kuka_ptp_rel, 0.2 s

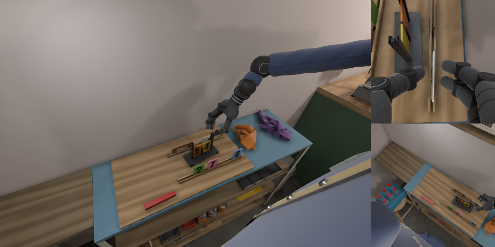R joints 72 59 -92 118 -51 -3 144, 635 -174 103, 7 50 -86, 100 -3 7, 26, tips 0 -25 176, 15 23 178, -15 23 178. Torso joints 850. Camera 133 195 701, 68 -29 -68, -40 -91 -1

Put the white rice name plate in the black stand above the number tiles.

PTP_REL {A1 0.49, A2 -0.14, A3 -1.43, A4 -0.40, A5 1.05, A6 -0.01, A7 -0.38}
GRIP(26.3)
